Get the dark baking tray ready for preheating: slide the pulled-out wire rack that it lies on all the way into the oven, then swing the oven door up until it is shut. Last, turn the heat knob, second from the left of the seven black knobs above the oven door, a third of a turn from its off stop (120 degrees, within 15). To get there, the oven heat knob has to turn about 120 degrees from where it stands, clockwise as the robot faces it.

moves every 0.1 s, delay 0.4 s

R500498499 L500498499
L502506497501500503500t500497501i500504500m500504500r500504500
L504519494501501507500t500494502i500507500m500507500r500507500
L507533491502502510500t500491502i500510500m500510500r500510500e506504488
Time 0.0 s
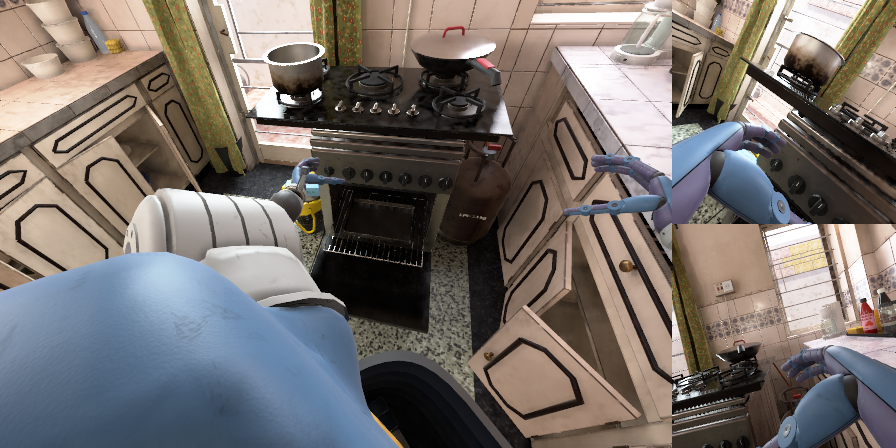C549 R622606359441537572563465570117t515473639i523611642m506611642r489611637e655591184 L486639426577529557560497420116t515527639i523389642m506389642r489389637e390657281

L509542489503502513500t500490501i500510500m500510500r500510500e509505485
L511547488503502515500t500492503i500510500m500510500r500510500
L511548488503503516500t500492501i500510500m500510500r500510500
L511549487503503516500t500489500i500510500m500511500r500510500e516509485
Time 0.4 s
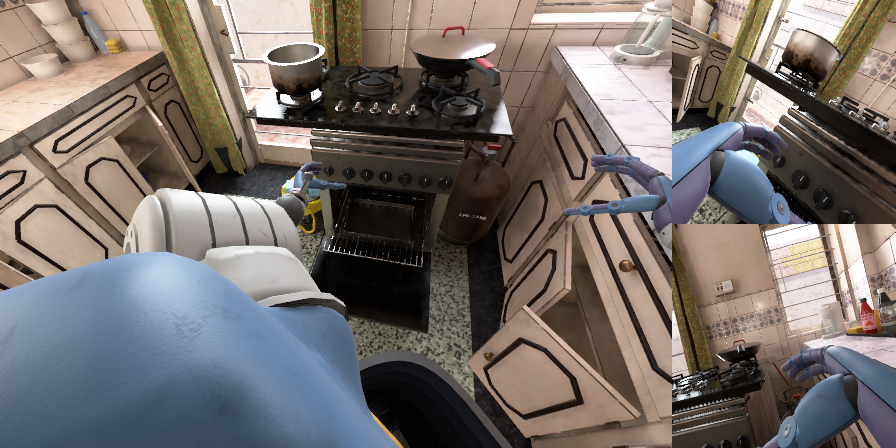C549 R622606359441537572563465570117t515473639i523611642m506611642r489611637e655591184 L487645425575534556560502420112t515522640i523395642m506395642r490394637e391657279

L512549487502503516500t500495498i500510500m500511500r500511500e518509485
L512549488502502516500t500497499i500511500m500511500r500511500e521511485
L511549488503502516500t500495500i500505500m500505500r500505500e523511485
L512550487503503516500i500505500m500505500r500505500e525512484
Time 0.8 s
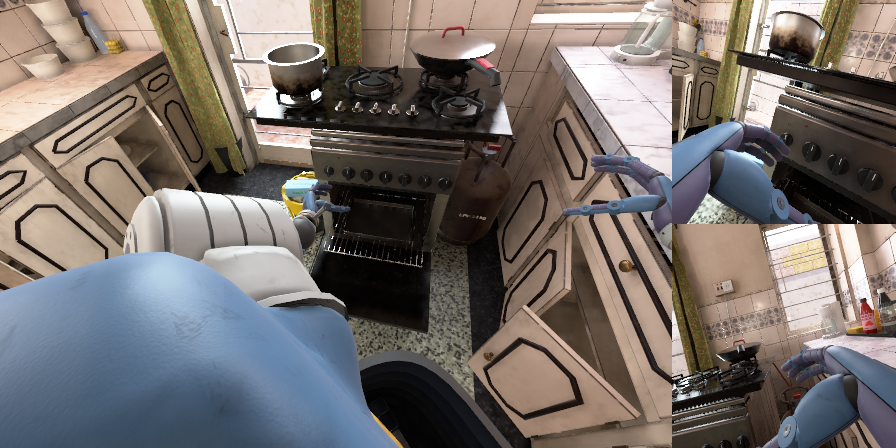C549 R622606359441537572563465570117t515473639i523611642m506611642r489611637e655591184 L491666420568547556554518418086t515510643i523409642m506409642r490408637e397660272

L512549487503503515500t500492500i500504500e528512484
L512550487503502515500t500496501i500503500e528511486
L512550488502502516500t499495501e516507496
L512550488502503516500e501502509
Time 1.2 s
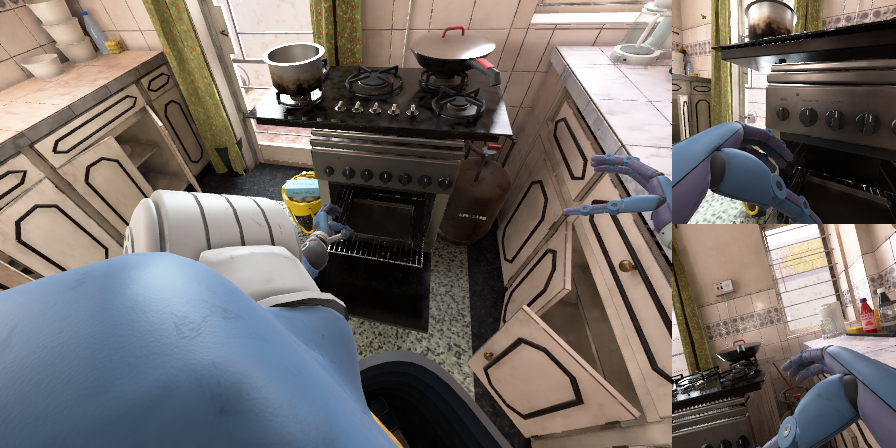C549 R622606359441537572563465570117t515473639i523611642m506611642r489611637e655591184 L495689415557560556545534418070t515504643i523420642m506420642r490419637e405664265

L512550488503503516500t500500499e490499520
L512550488503503516500t500495501i500504500m500502500e484498531
L512550488503503516500t500499500i500501500m500501500e482497541
L512550488502502515500t500499500i500499500e483496550
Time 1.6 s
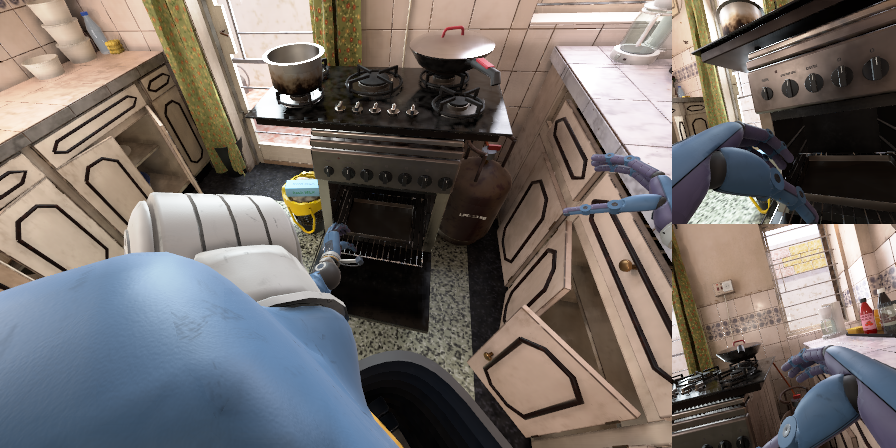C549 R622606359441537572563465570117t515473639i523611642m506611642r489611637e654591185 L500714409543570557531547418058t515496644i523423642m506423642r490422637e414669261

L512550489502502515500m500499500e490498551
L511548494502503515500e505504539
L510546501501505513500e517509527
L509539508500505509500e520509522
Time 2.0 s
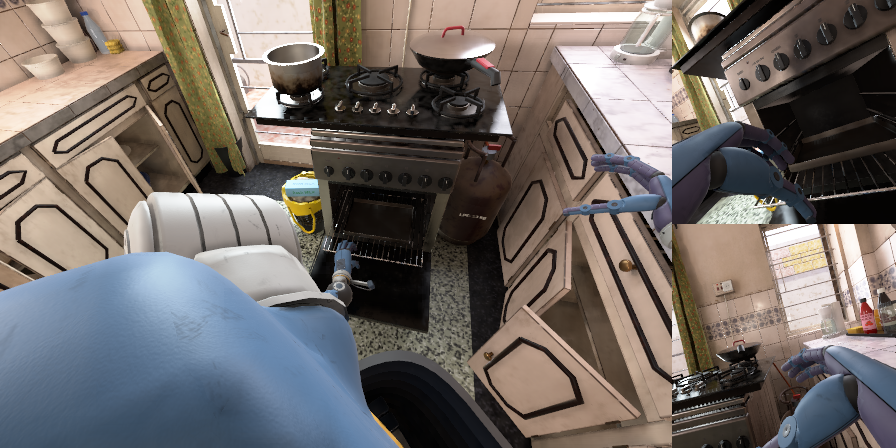C549 R622606359441537572563465570117t515473639i523611642m506611642r489611637e654591185 L505737404528576559516557420056t515495644i523424642m506424642r490422637e408668277

L506531512500504506500e517507522
L504518510499503504500
L502506505
hold
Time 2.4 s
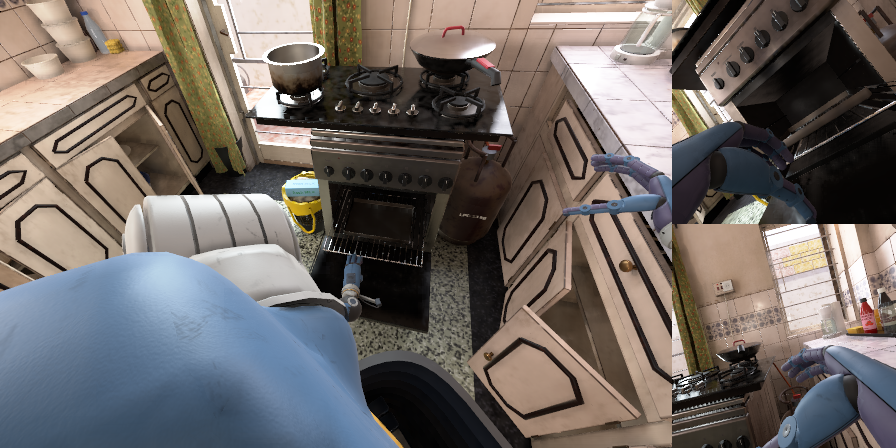C549 R622606359441537572563465570117t515473639i523611642m506611642r489611637e654591184 L508755404518578560502561421056t515494644i523423642m506423642r490422637e411669288

hold
hold
hold
hold
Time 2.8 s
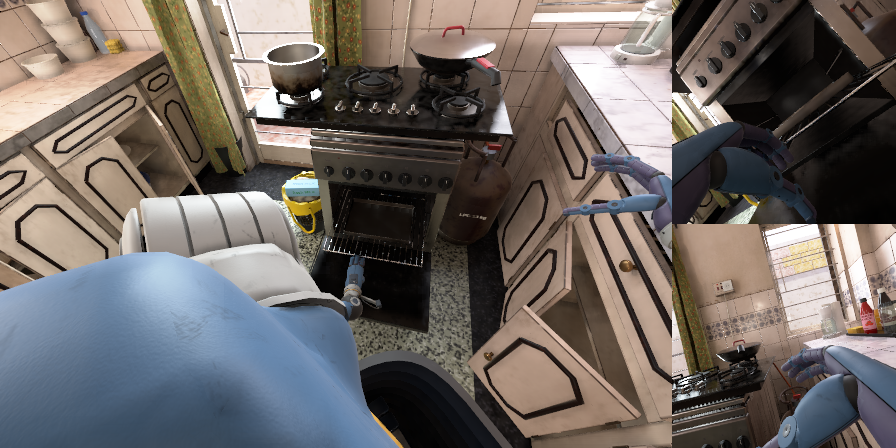C549 R622606359441537572563465570117t515473639i523611642m506611642r489611637e654591184 L510762407516579559497561420056t515494644i523423642m506423642r490422637e415671294

L499497499
L499496499
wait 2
L501498501
L503498508501500500500
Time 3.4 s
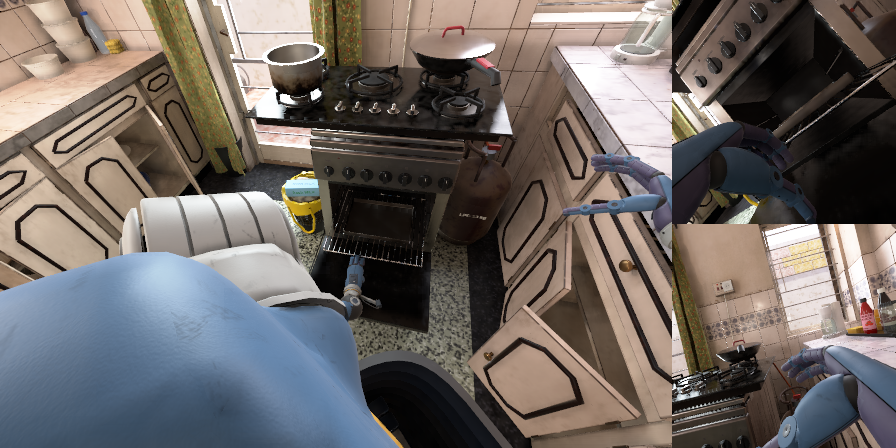C549 R622606359441537572563465570117t515473639i523611642m506611642r489611637e654591184 L509761407516579559497560420056t515494644i523423642m506423642r490422637e415671294

L505498517
L507497523501500500500
L508497526
L509498534501500499500
L511498542502501499500m501497501
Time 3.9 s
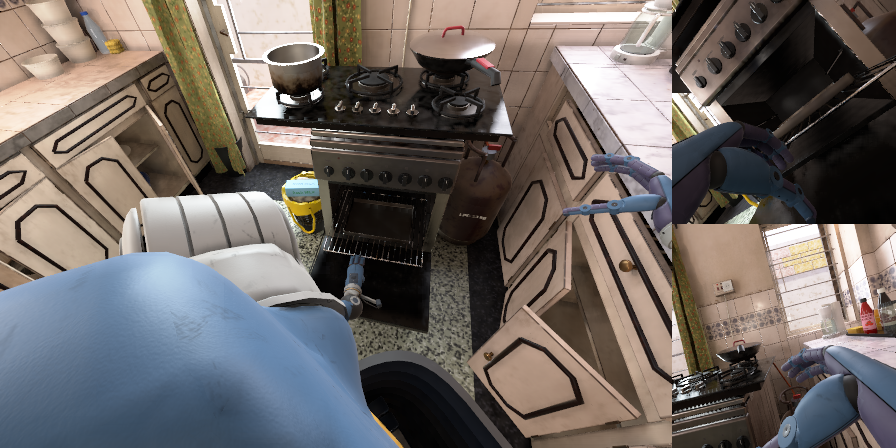C549 R622606359441537572563465570117t515473639i523611642m506611642r489611637e654591184 L510761408516579560497561421056t515494644i523423642m506423642r490422637e416671295

L513498548502501500500
L513498551502500500500m501496501
L513498551502500499500m501496501
L513498550502500500500m500495501
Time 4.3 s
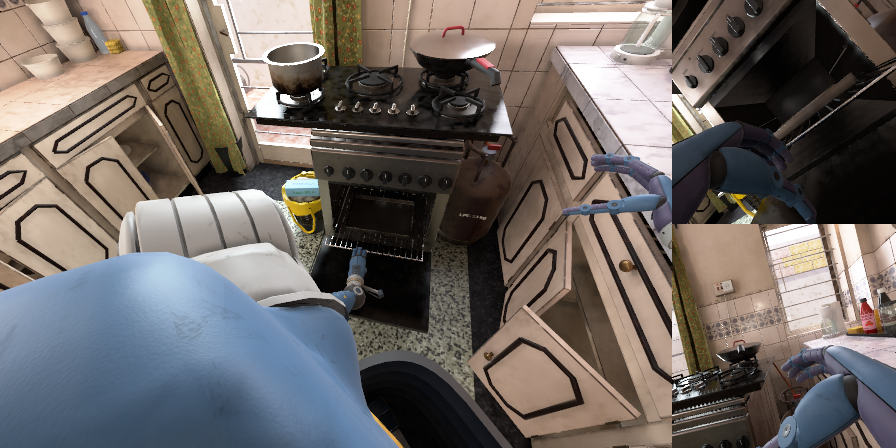C549 R622606359441537572563465570117t515473639i523611642m506611642r489611637e654591184 L513761420516578561497562422055t515494644i523423642m506425642r490422637e421673302

L513497548502500500500
L512497544502500500500
L509497535m500495500
L506498525501500500500
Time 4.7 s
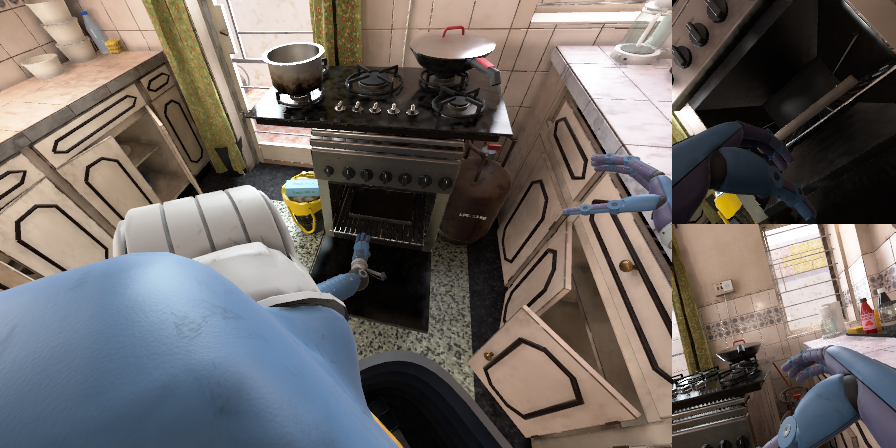C549 R622606359441537572563465570117t515473639i523611642m506611642r489611637e654591184 L519762440518575563498565424055t515494644i523423642m506425642r490422637e432673317

L503498514
L502497509m500498501
L501498506
L501498505
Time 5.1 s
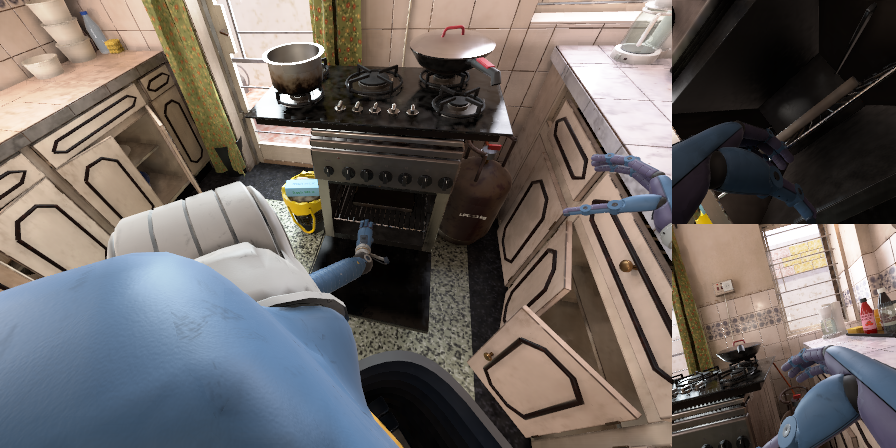C549 R622606359441537572563465570117t515473639i523611642m506611642r489611637e654591184 L524761458517573566498567426057t515494644i523423642m506422642r490422637e443671331

L501498504
L501498504m500499501
L502498505m500498501
L502499506
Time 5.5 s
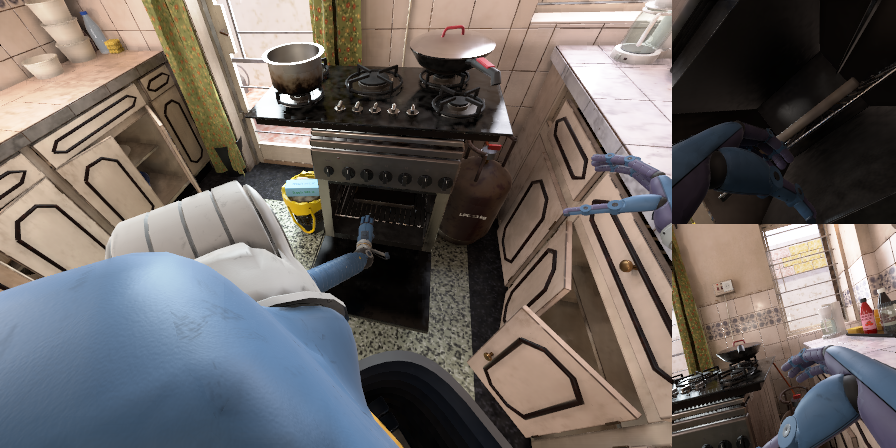C549 R622606359441537572563465570117t515473639i523611642m506611642r489611637e654591184 L525761463518573566498568426057t515494644i523423642m506422642r490422637e447670335

hold
Lm501493502
L501500504
Lm501492502
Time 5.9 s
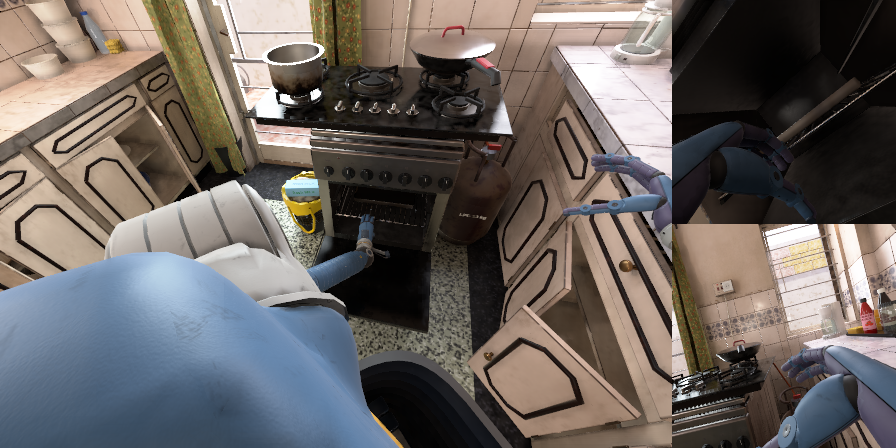C549 R622606359441537572563465570117t515473639i523611642m506611642r489611637e654591184 L525761465517572567498568427055t515494644i523423642m506426642r490422637e448670336

L500500502t500498500i500501500m501497502r500502500
L496499490497500499500t500495500i500505500m500502501r500505500
R499498498 L491499476t500495500m500503501r500505500
L485498461497498498500t500495500i500505500m500505500r500505500
L482496452497496497500t500499500i501500500m500501500r500505500
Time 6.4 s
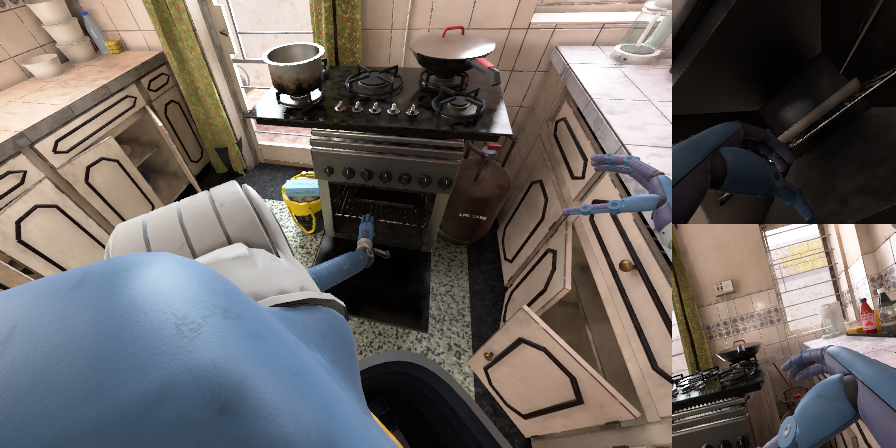C549 R622606359441537572563465570117t515473639i523611642m506611642r489611637e654591184 L525761465517572568499569427054t515494644i523424642m506427641r490422637e448670337

R500498498 L481496448497495496500t500490501i500505499m500503499r500504500
L480497448498493494500t500499500i500501500m500502500r500501500
L479499449497490492500t500496501i499502500m500502500r500501500
L478499449497488491500t500503500i500500501
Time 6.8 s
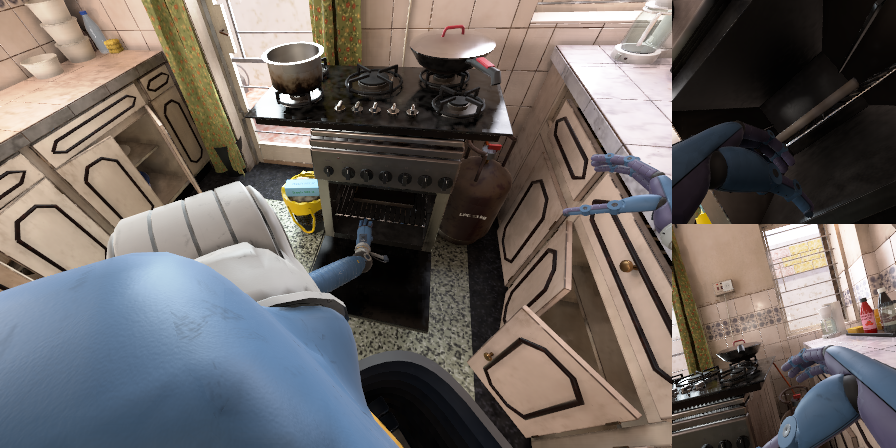C549 R621606359441537572563465570117t515473639i523611642m506611642r489611637e654591183 L522761456518573566501567425043t515487644i523429642m506429642r490428637e441672328

L478499449497487490500
L478499449497487490500t500503499e486500459
L478499449496486490500e480495470
L478499450496486490500e476492478
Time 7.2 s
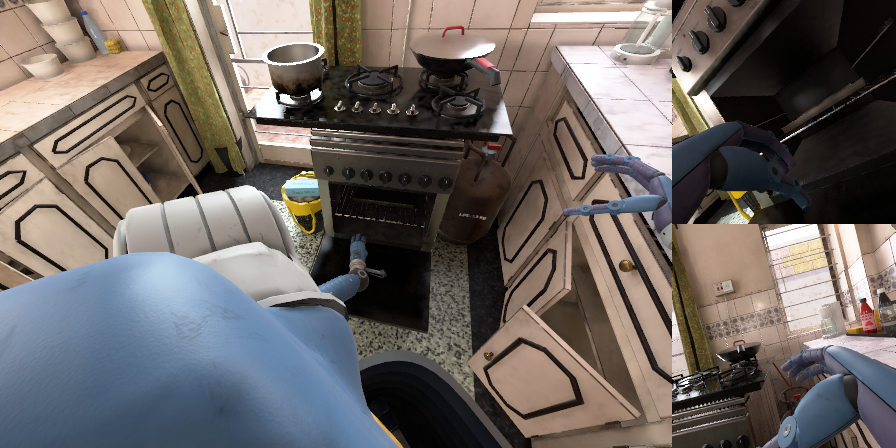C549 R622606359441537572563465570117t515473639i523611642m506611642r489611637e654591184 L513761435517575564514562423036t515483645i523432642m506432642r490431637e430675309

L478500450496486489500e475490483
L478500450496487490500e475490483
L478499450496487490500e475489485
L478499450496486490500e475488488
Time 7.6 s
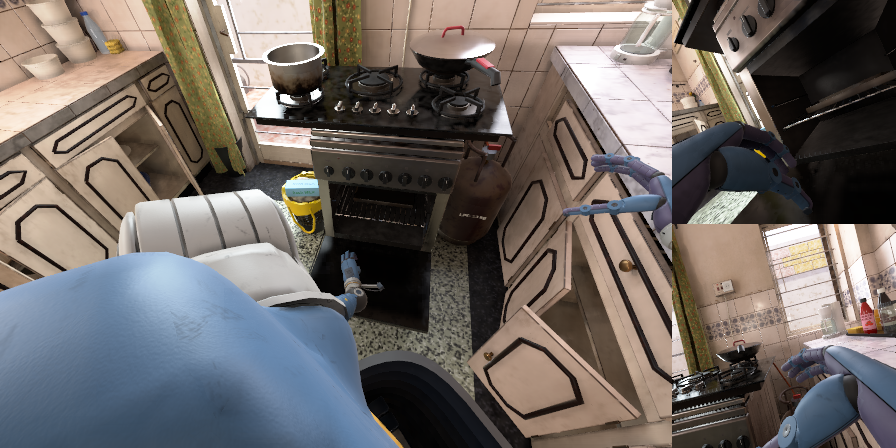C549 R622606359441537572563465570117t515473639i523611642m506611642r489611637e654591184 L503761414516576563537554425038t515485644i523432642m506432642r490432637e423674292

L478499450496486490500e479488485
L478502450496486490500e481489484
L479508451496486489500e485491483
L480516456496486489500e495495477
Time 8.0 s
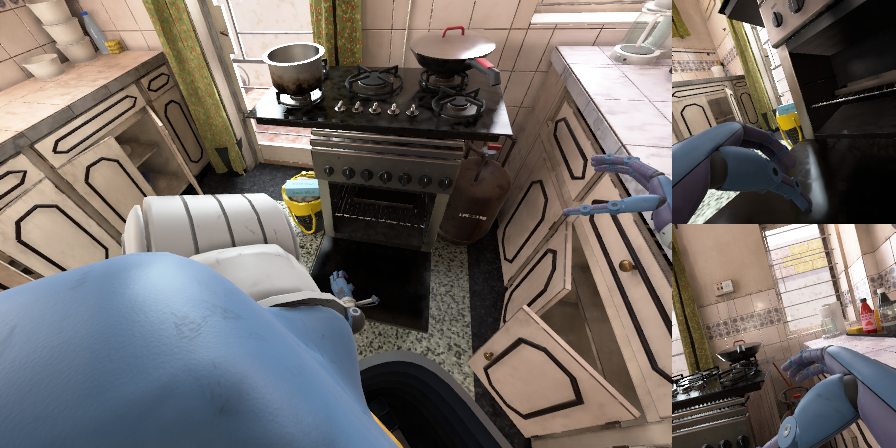C549 R622606359441537572563465570117t515473639i523611642m506611642r489611637e654591184 L494761392516578561559542431038t515485644i523432642m506432642r490432637e412670284

L484527465496487490500e508502475
L488538474497489492500e518508481
L494544486498491494500e524513494
L498545497498493495500e528515504
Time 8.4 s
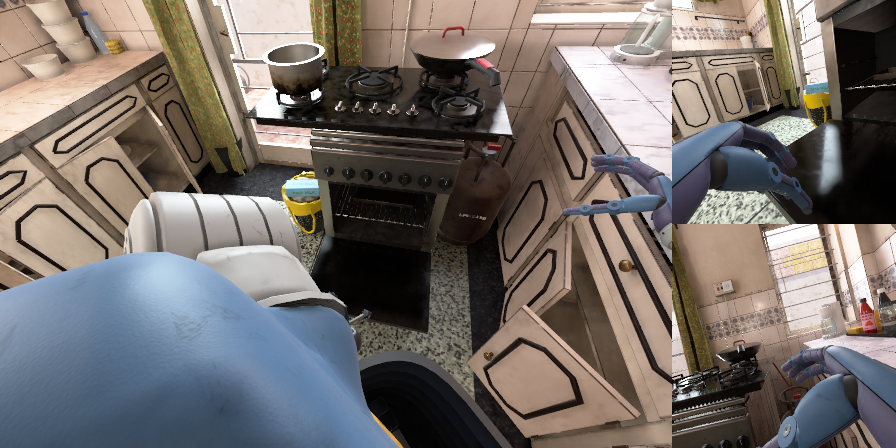C549 R622606359441537572563465570117t515473639i523611642m506611642r489611637e654591184 L484763372516579560578528443038t515485644i523432642m506432642r490432637e403665277

L501541507498495497500e529515511
L503536512499497498500e529514516
L505530518
L505525521500499499500
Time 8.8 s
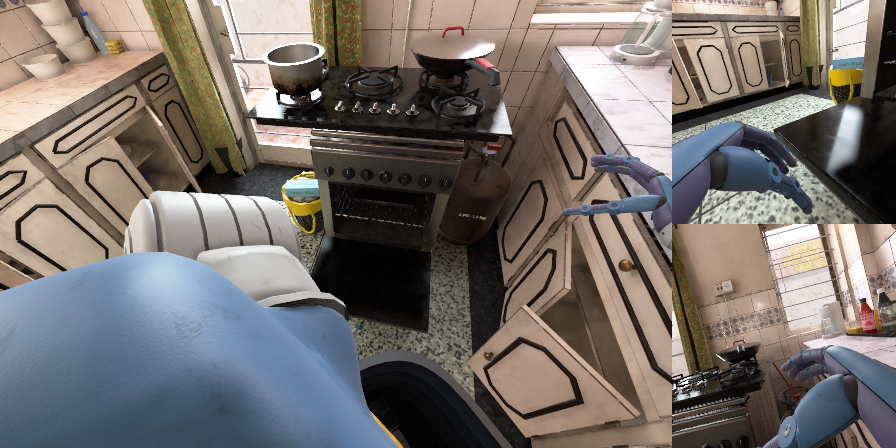C549 R622606359441537572563465570117t515473639i523611642m506611642r489611637e654591185 L479778361516579559589515456038t515485644i523432642m506432642r490432637e408667270

L505521522e527511513
L505519521500500500500e532511505
L506517519e535511500
L505514517e533509499
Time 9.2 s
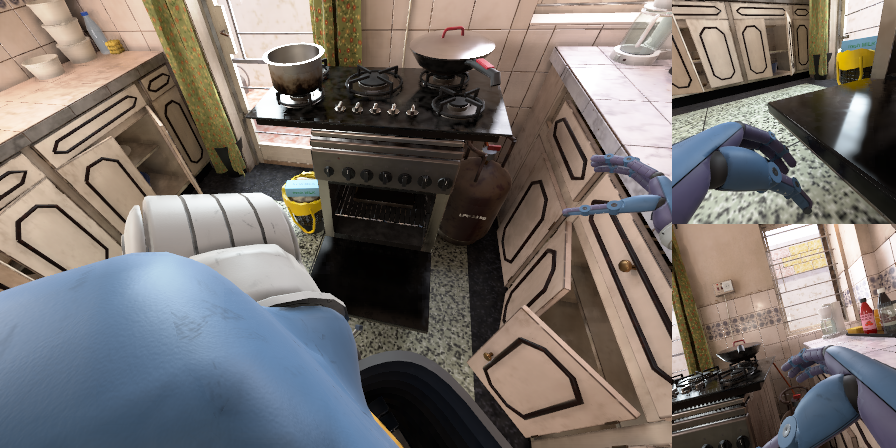C549 R622606359441537572563465570117t515473639i523611642m506611642r489611637e654591185 L481795365516579559591511461038t515485644i523432642m506432642r490432637e420673276

L502508509e522506498
L500501503
hold
hold
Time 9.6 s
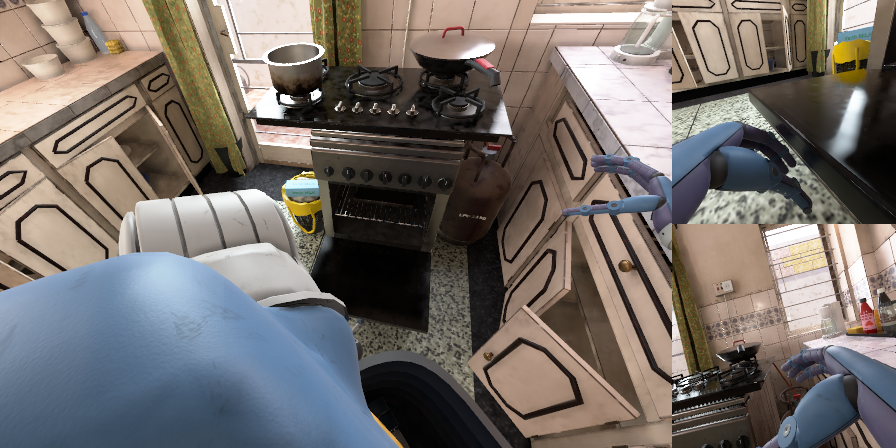C549 R622606359441537572563465570117t515473639i523611642m506611642r489611637e654591184 L483805375516579559591511461038t515485644i523432642m506432642r490432637e436679279

L501491503
L501481505501500500500
L501471505
L501463504
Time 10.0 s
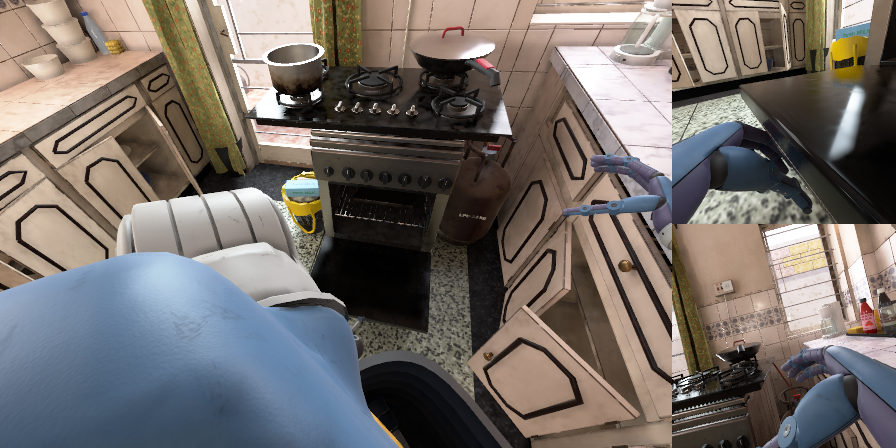C549 R622606359441537572563465570117t515473639i523611642m506611642r489611637e654591184 L483806377516579559591511461038t515485644i523432642m506432642r490432637e438679278

L502453505502500500500
L502447507i502498500e477491485
L503445509502501500500i503497500e477491489
L503445512i503496500e480492492
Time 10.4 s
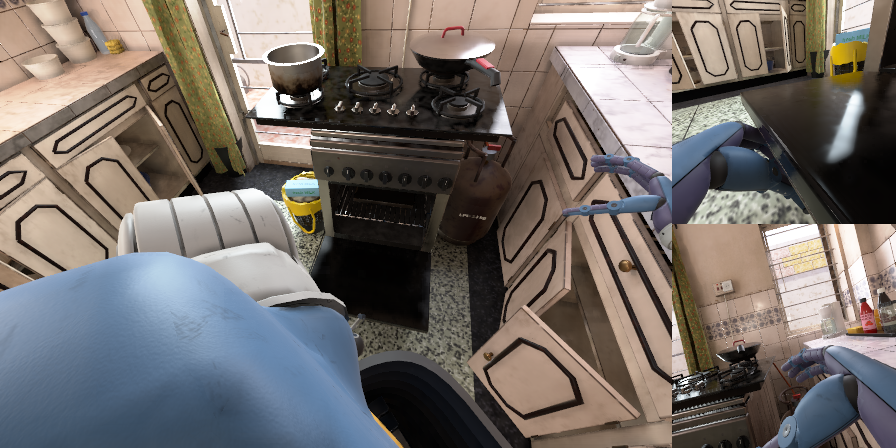C549 R622606359441537572563465570117t515473639i523611642m506611642r489611637e654591184 L484799378516579560592510461037t515485644i521434642m506432642r490432637e432677273

L504446515503501501500e484493495
L505446517i504495501e486495498
L506447521503502501500i504494501e488496503
L506448524503502500500i505494501e491497506
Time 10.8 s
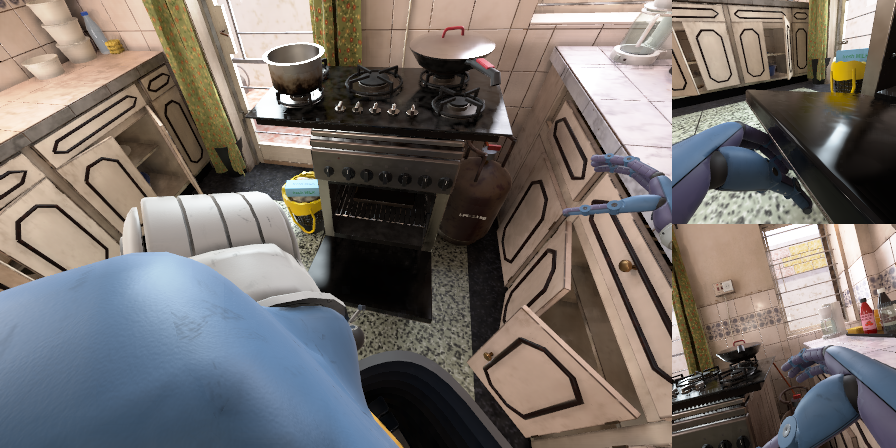C549 R622606359441537572563465570117t515473639i523611642m506611642r489611637e654591184 L484781379517578561592510462036t515485644i521435642m506432642r490432637e425674268

L507450527e485496522
L507453530502502501500i505494501e478495538
L508455533502502501500i505494501e474493552
L509456536e482495549
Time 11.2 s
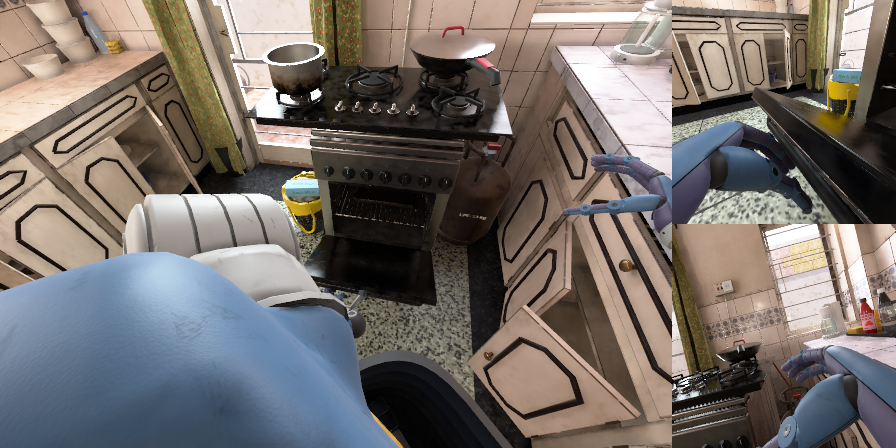C549 R622606359441537572563465570117t515473639i523611642m506611642r489611637e654591184 L486761384516576563592511463037t515485644i521434642m506432642r490432637e419672265

L510458539e494499539
L511461540i504494502e505503530
L511463542e512506525
L511465544e514505528
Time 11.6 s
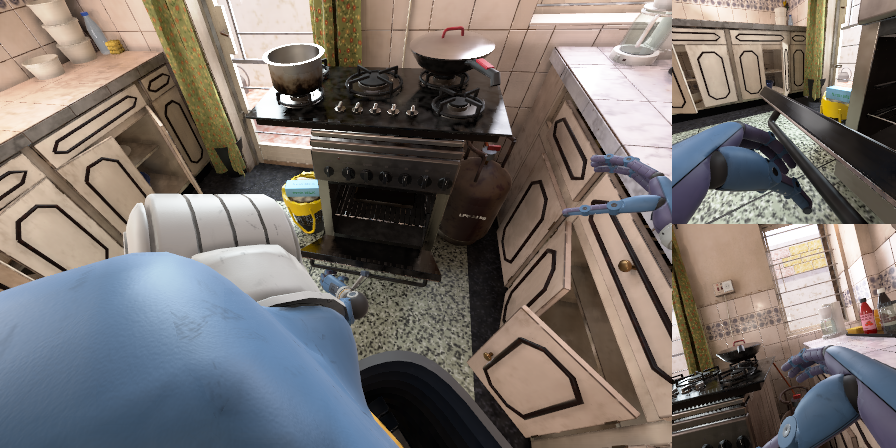C549 R622606359441537572563465570117t515473639i523611642m506611642r489611637e654591185 L488742395517574565592512463037t515485644i523434641m506432642r490432637e412670277

L511468545e513504534
L512470546i502496501e513502539
L512474547i501497500e514502541
L512476548e516500541
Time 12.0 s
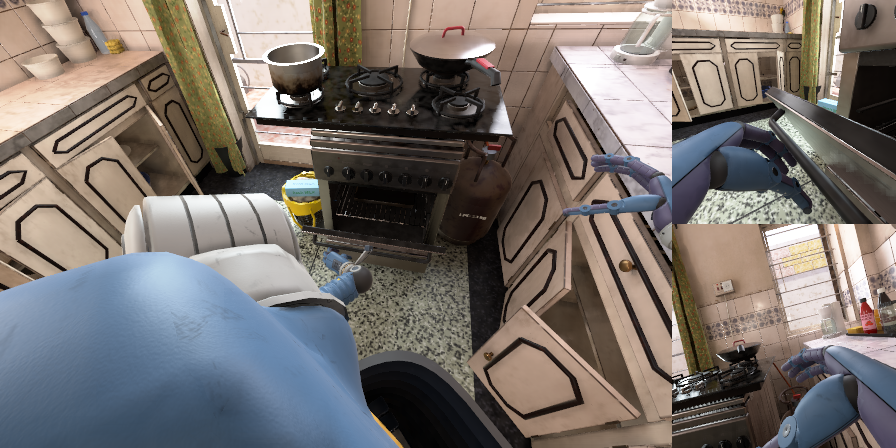C549 R622606359441537572563465570117t515473639i523611642m506611642r489611637e654591184 L492726409517574565592512463038t515485644i524432643m506432642r490432637e413670288

L512479547i501498500e517499540
L511482544e517498537
L509486537i501498500e515499532
L508489531e513498527
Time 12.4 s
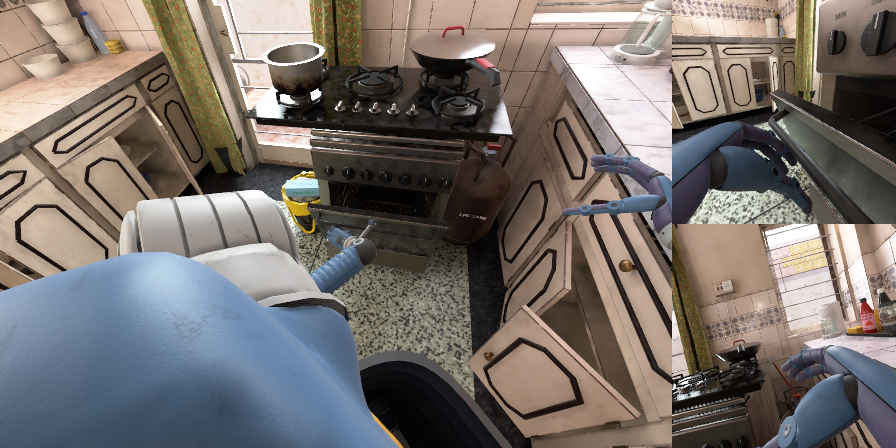C549 R622606359441537572563465570117t515473639i523611642m506611642r489611637e654591184 L497715427517574565592512463039t515485644i524431643m506432642r490432637e419672301

L506492523i500499500e510498520
L504493516e507498515
L502495510
L502495507i501499501
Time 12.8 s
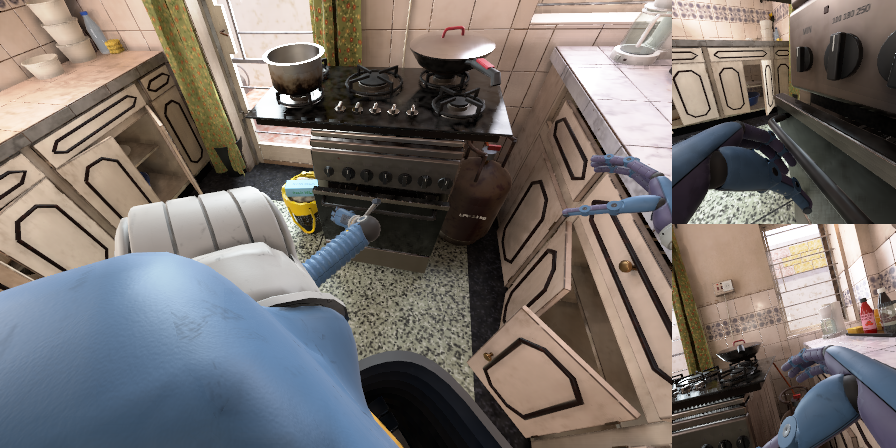C549 R622606359441537572563465570117t515473639i523611642m506611642r489611637e654591184 L502709445517574565592512463038t515485644i524431642m506432642r490432637e427672317

L502496506
L501496506
L501496506i501500500
L502496506
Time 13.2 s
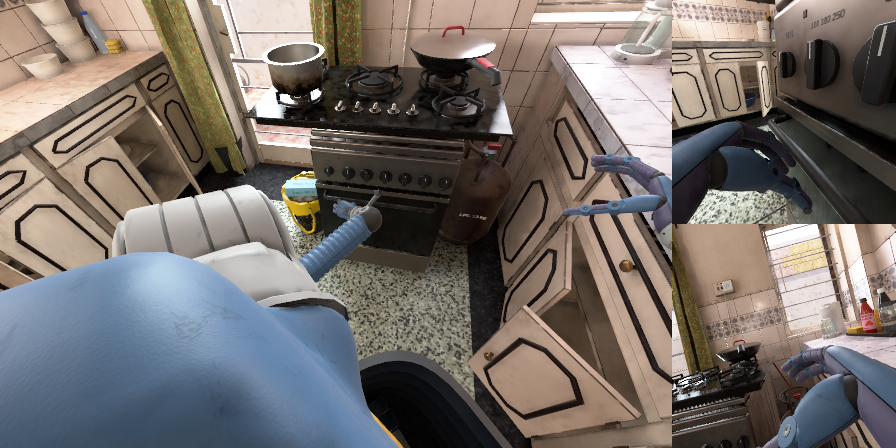C549 R622606359441537572563465570117t515473639i523611642m506611642r489611637e654591184 L503708451517574565592512462038t515485644i523432642m506432642r490432637e429671320

hold
L501497505i503499500
hold
Li504498500
